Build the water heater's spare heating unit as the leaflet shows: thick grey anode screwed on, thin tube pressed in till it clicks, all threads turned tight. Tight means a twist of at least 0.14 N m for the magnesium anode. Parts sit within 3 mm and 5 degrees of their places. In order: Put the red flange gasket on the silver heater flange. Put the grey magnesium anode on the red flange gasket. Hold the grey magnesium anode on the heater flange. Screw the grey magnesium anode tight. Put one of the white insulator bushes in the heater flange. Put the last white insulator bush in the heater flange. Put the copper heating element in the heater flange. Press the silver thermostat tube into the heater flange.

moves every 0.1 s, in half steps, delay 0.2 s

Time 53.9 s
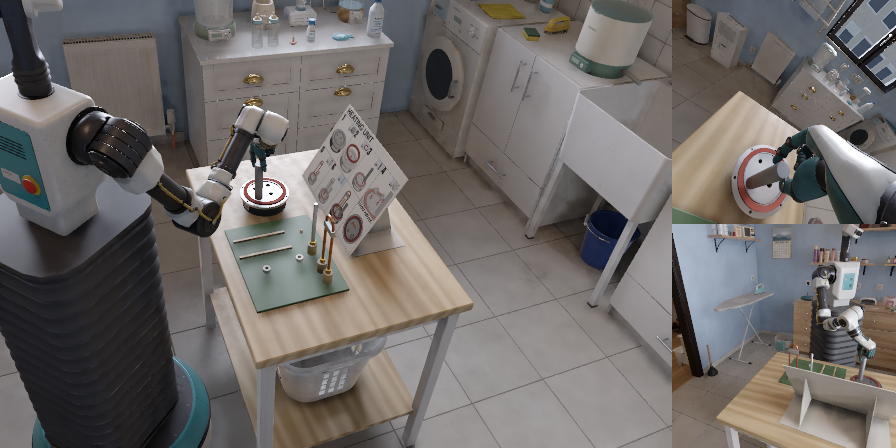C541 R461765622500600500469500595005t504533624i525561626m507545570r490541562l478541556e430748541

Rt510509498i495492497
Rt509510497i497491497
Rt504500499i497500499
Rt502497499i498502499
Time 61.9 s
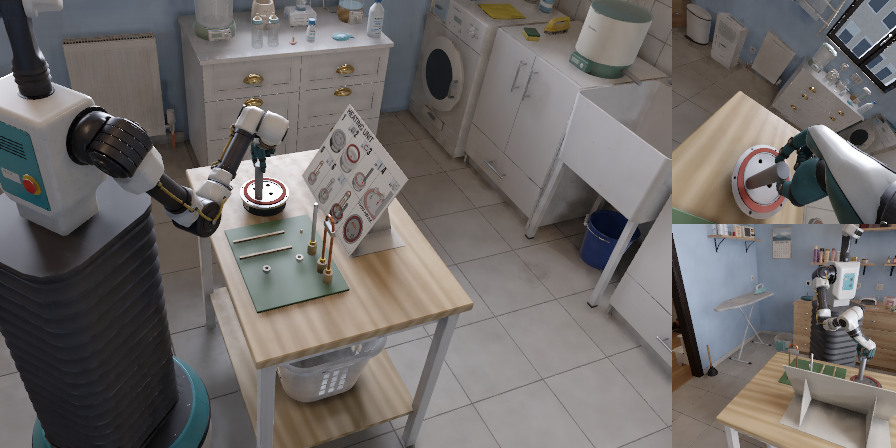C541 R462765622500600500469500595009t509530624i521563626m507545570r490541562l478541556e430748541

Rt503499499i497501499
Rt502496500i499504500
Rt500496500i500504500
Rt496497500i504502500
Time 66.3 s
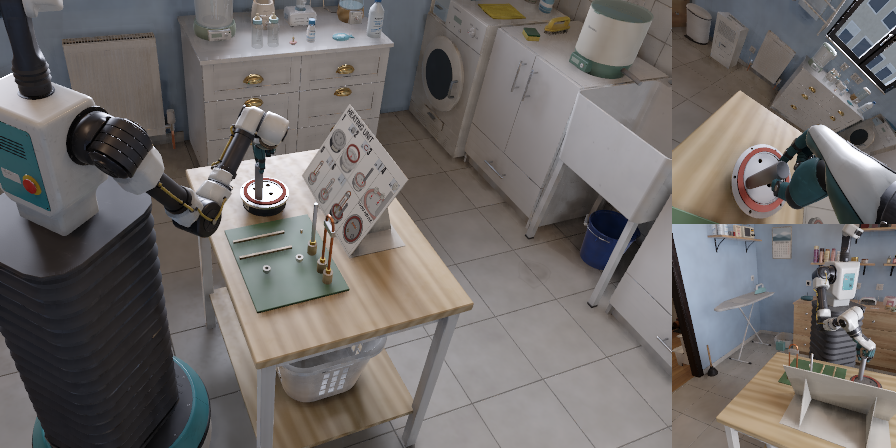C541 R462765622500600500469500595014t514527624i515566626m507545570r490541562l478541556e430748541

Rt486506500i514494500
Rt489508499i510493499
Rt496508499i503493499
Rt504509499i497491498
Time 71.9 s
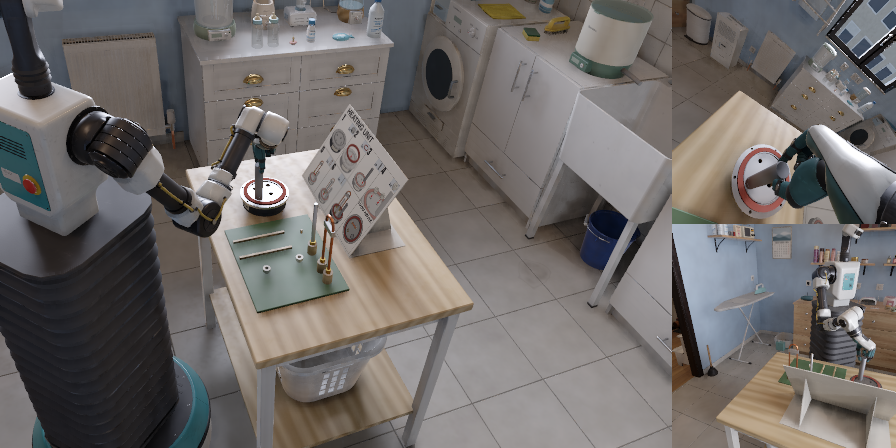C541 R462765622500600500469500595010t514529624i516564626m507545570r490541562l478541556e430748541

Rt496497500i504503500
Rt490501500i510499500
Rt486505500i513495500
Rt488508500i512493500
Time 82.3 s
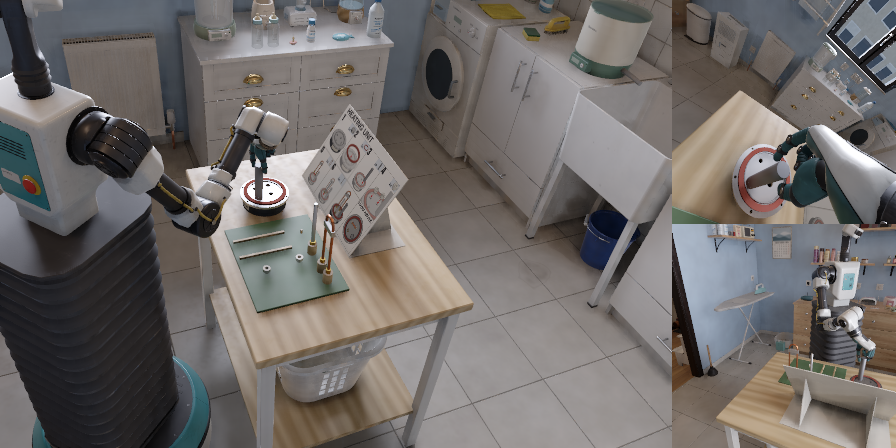C541 R462765622500600500469500595008t500530624i531562625m507545570r490541562l478541556e430748541

Rt509507500i494492498
Ri495493498
Rt508505499i495493498
Rt509505498i495493497
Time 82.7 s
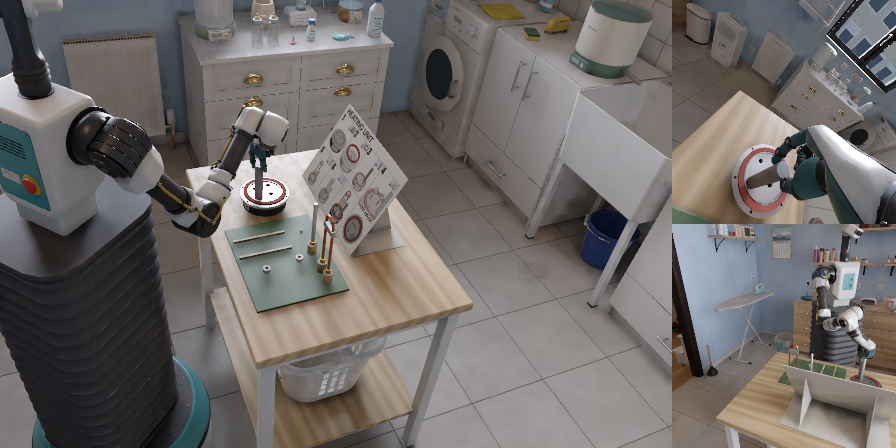C541 R461765622500600500469500595002t502535624i528559626m507545570r490541562l478541556e430748541

Rt510505498i494494497
Rt511506498i494493497
Rt511508498i494493497
Rt510509497i495492497
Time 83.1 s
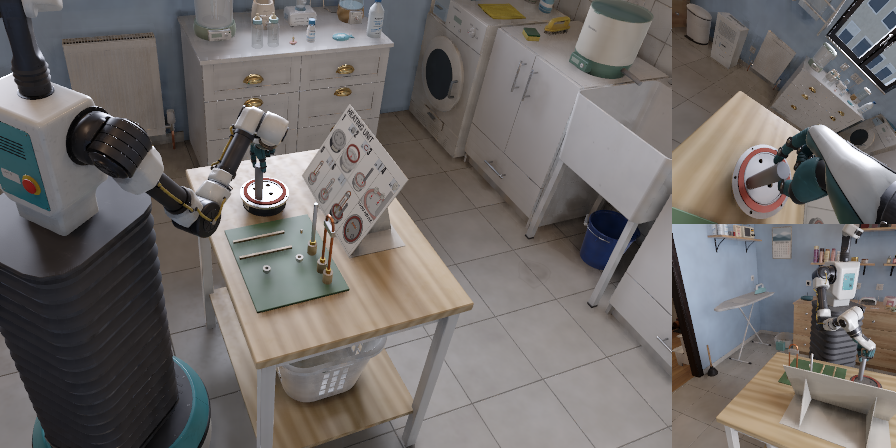C541 R461765622500600500469500595007t506531624i524561626m507545570r490541562l478541556e430748541

Rt509510497i496491497
Rt504500499i496500499
Rt502497500i498502500
Rt501496500i499504500
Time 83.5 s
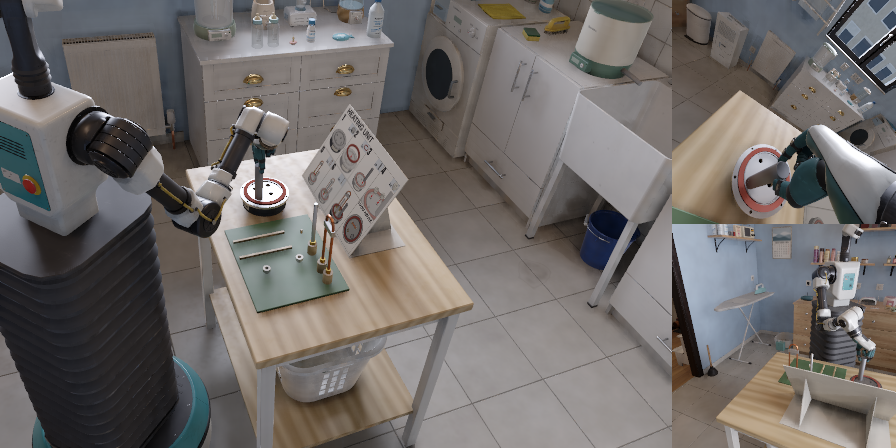C541 R462765622500600500469500595010t514529624i516564626m507545570r490541562l478541556e430748541

Rt498497500i502503500
Rt492499500i508501500
Rt487503500i513496500
Rt486507500i513493500
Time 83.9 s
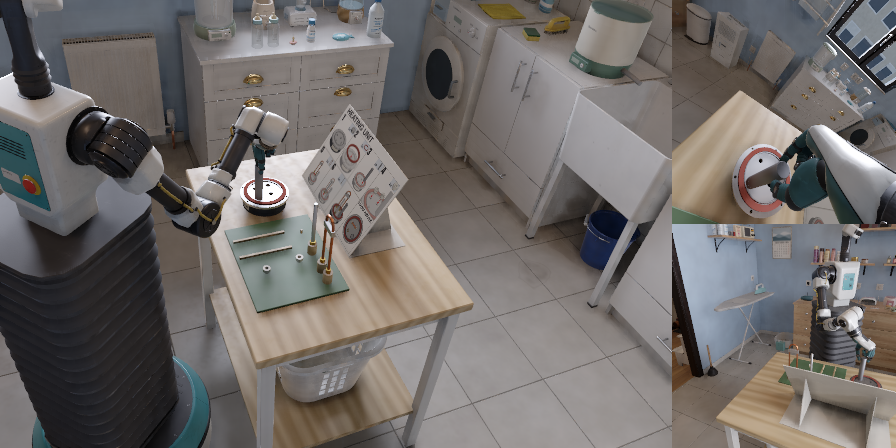C541 R462765622500600500469500595016t512525624i518568626m507545570r490541562l478541556e430748541

Rt492508499i508492499
Rt500509500i501492499
Rt506510499i495490498
Rt508510499i493490498
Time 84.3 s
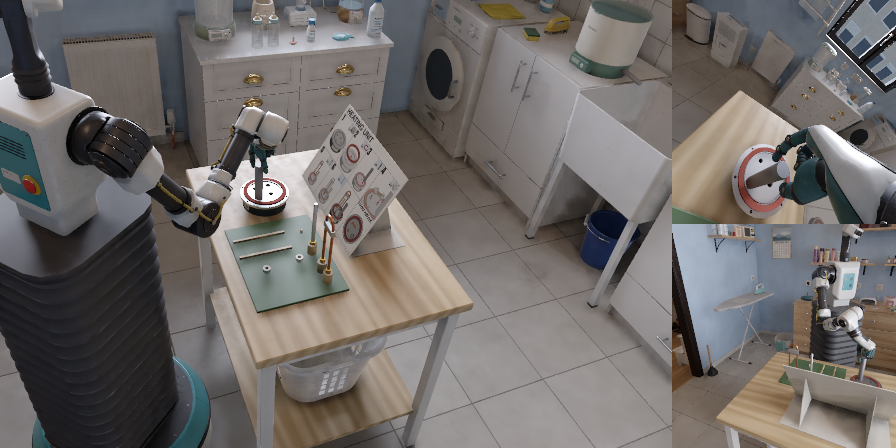C541 R462765622500600500469500595006t499532624i531560625m507545570r490541562l478541556e430748541

Rt508505500i494493498
Rt508505499
Rt509505499i495494497
Rt510506498i495494497
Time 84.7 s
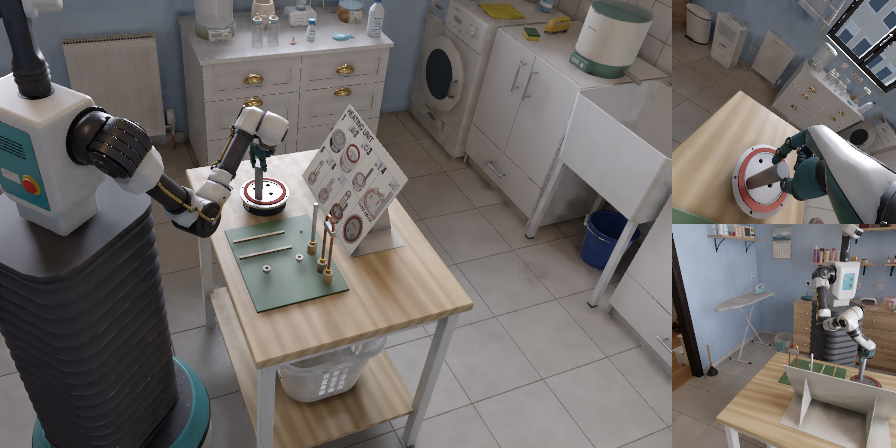C541 R461765622500600500469500595003t502534624i527559626m507545570r490541562l478541556e430748541

Rt511506498i494493497
Rt511507498i494492497
Rt510508498i494491497
Rt509509497i496491497
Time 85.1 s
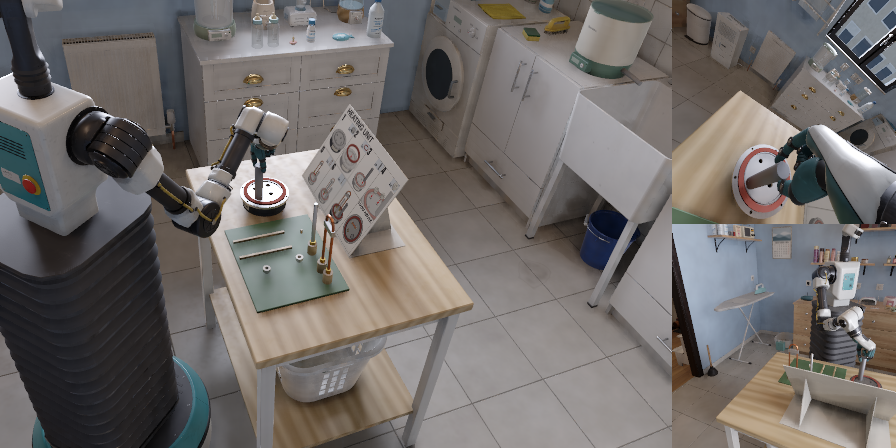C541 R462765622500600500469500595008t507531624i522562626m507545570r490541562l478541556e430748541

Rt508510497
Rt503499499i499501499
Rt501496500i499504500
Rt499496500i500504500
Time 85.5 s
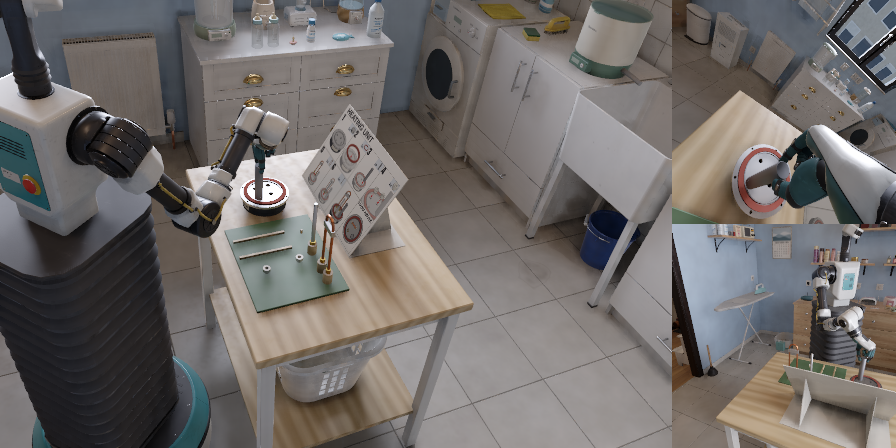C541 R462765622500600500469500595011t515529624i516564626m507545570r490541562l478541556e430748541

Rt495498500i505502500
Rt489502500i511498500
Rt486506500i514494500
Rt489508500i510492500
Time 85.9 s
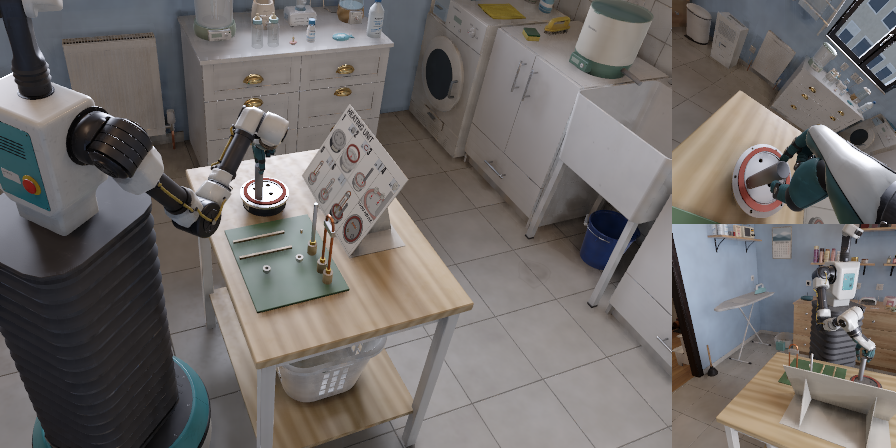C541 R462765622500600500469500595016t509526624i521567626m507545570r490541562l478541556e430748541

Rt496508499i503492499
Rt504509499i497491498
Rt508510499i494490497
Rt509506500i495492498
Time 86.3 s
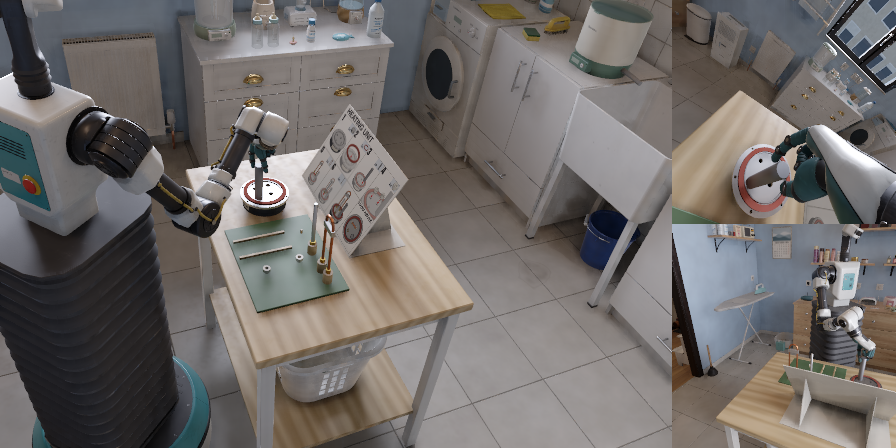C541 R462765622500600500469500595003t500534624i530559625m507545570r490541562l478541556e430748541

Rt508505500i495493498
Rt509505499
Rt509505499i494493497
R498498499t510505498i494493497
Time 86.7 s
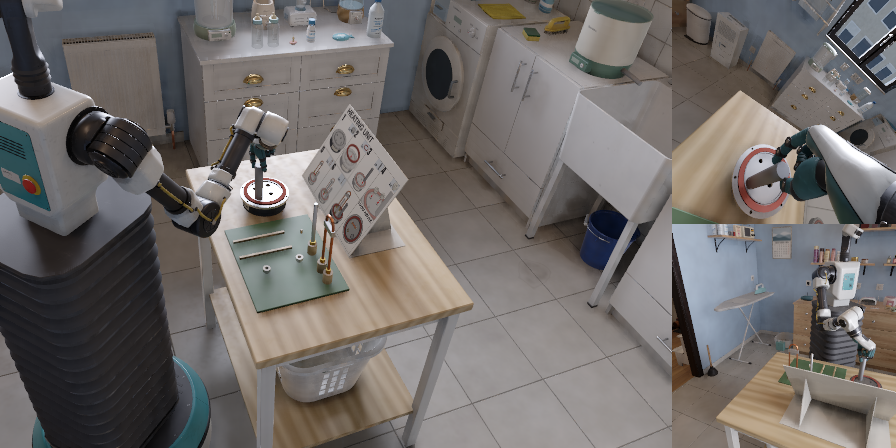C541 R462765622500600500469500595002t503535624i527559626m507545570r490541562l478541556e430748541

Rt511506498i493493497
Rt512507498i494492497
Rt513507498i495492497
Ri496491497
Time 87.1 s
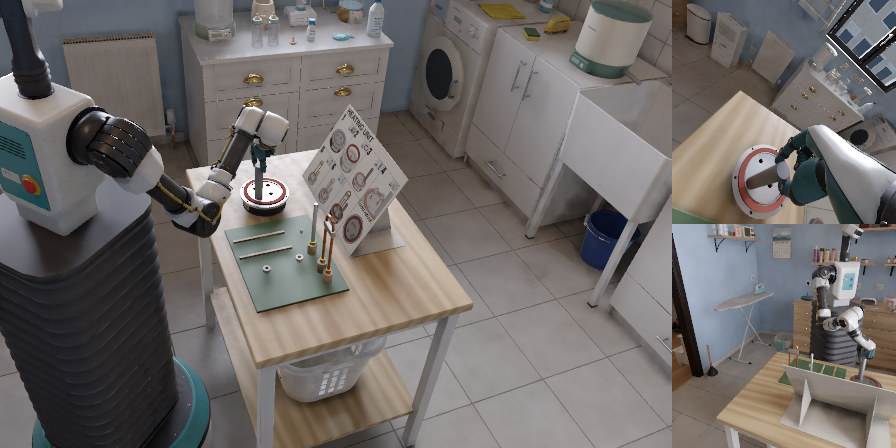C541 R461765622500600500469500595007t505532623i521562626m507545570r490541562l478541556e430748541

Rt509507498i498491497
Rt507502499i499497498
Rt507495501i500504500
Rt507493501i500505500
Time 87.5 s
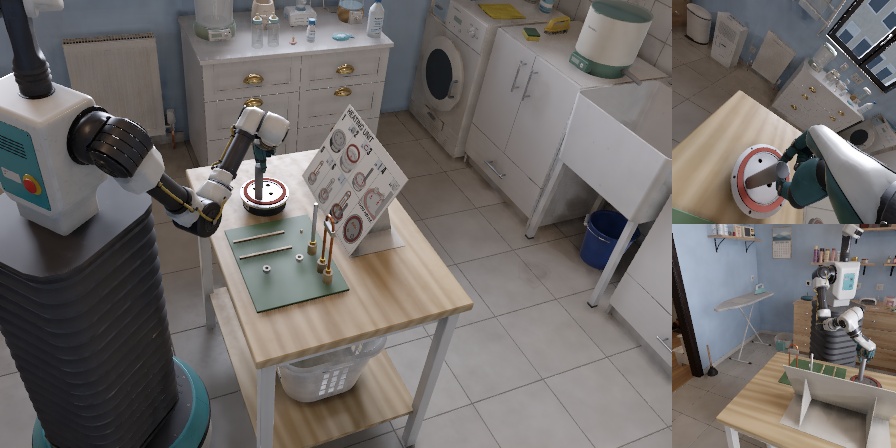C541 R462766622500600500469500595008t508531623i515563625m507545570r490541562l478541556e430748541

hold
Rt501497500
hold
hold
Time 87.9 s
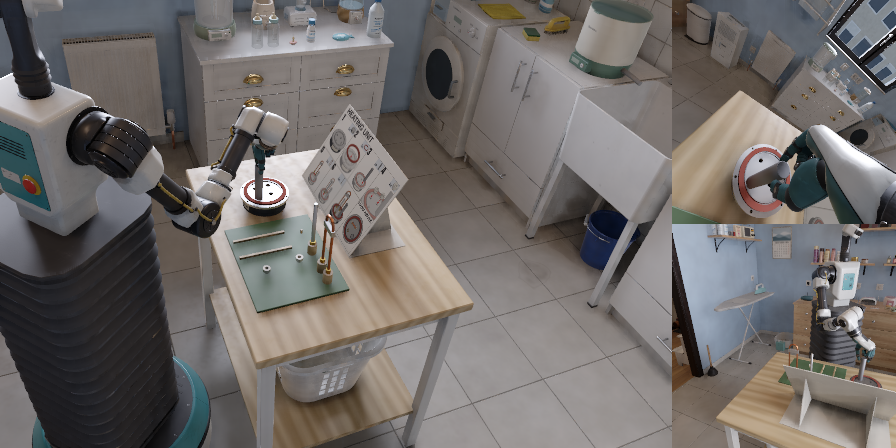C541 R461765621500600500469500595017t515525624i515568625m507545570r490541562l478541556e430748541

Rm500500501
Rm500500502r500500502l500500501
Rr500499503l500500502
Rm500500502
Rt500497501i500505501m499500504
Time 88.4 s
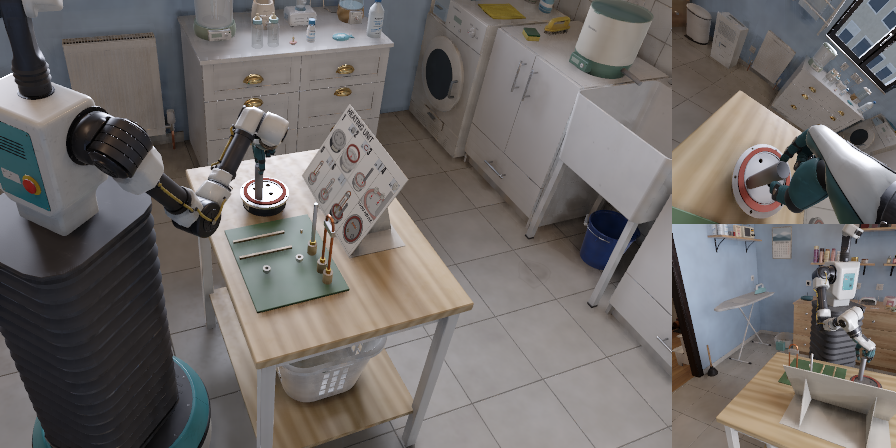C541 R462765622500600500469500595017t515524624i515569625m507545571r490541563l478541557e430748541

Rt500487503i501513502m499501519
Rt500478502i502525502m498519542l500499500
Rt500470498i506529498m499551547r500500501l501499501
Rt500477497i506519497m501555533
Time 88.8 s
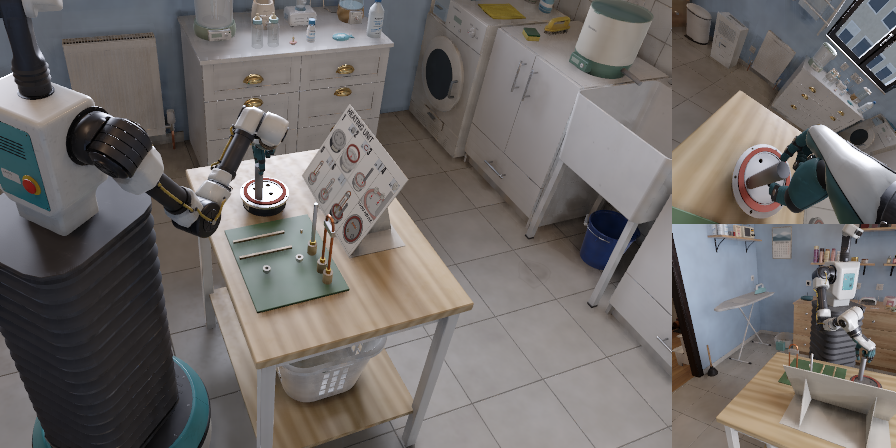C541 R462765622500600500469500595030t515516626i516578627m506544584r490540565l478541558e430748541

Rt500485497i506512497m501545515
Rm501519500
Rm501508499
R498496499502498499500t500504501i501496500m501496499
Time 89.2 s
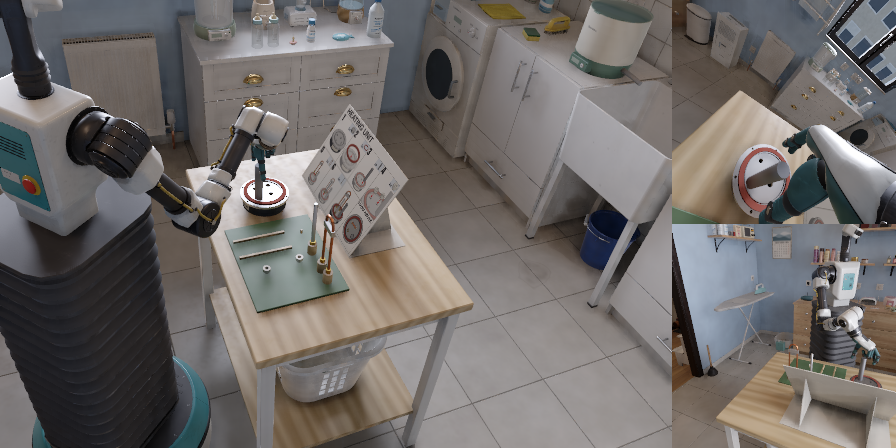C541 R462765622500600500469500595096t515489623i523602626m506601626r491540566l479540559e430748541

R498496499502486499500t500504501i500495501m500495500
R498496499500474500500t500508501i500493501m500495500
R498496499500466500500i500495500m500494500
R498496499500462500500t500505500i500495500
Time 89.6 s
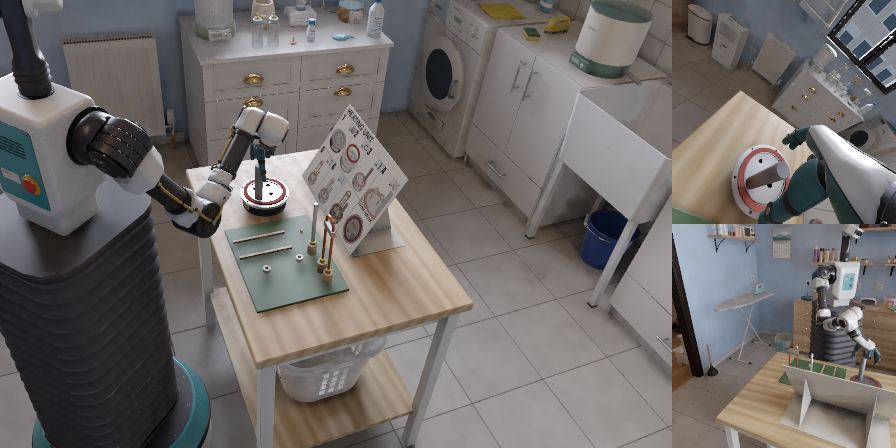C541 R461765622500600501464499593093t515492624i524600625m506600625r491540566l479540559e431747541

R497498497500462500500t500504500i500496500m500495500
R498496499500462500500t500504500i500495500m500495500
R498496499500464500500t500505500m500495500
R498496499500464500500t500505500i500496500m500495500
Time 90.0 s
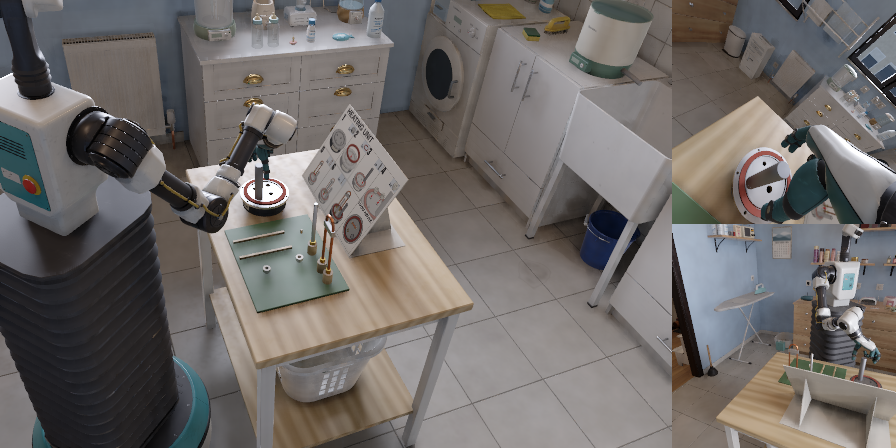C541 R461766621500600500440500580079t515500624i524593626m506593625r491540566l479540559e435744543

R495496497500466500500t500504500i500496500m500495500
R495496497500466500500t500504500i500495500m500495500
R498496499502476499500t500504500i500496500m500495500
R498496499t500504500i500495500m500495500
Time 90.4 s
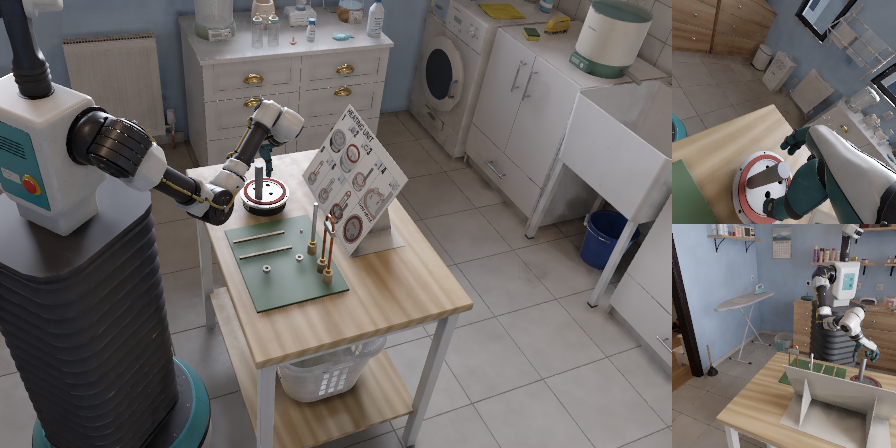C541 R461765621500600500426500567069t515504624i524588625m506588625r491540566l479540559e438740547

Rt500504500i500495500m500495500
Rt500504500i500495500m500495500
Rt500504500i500495500m500495500
Rt500504500i500495500m500495500
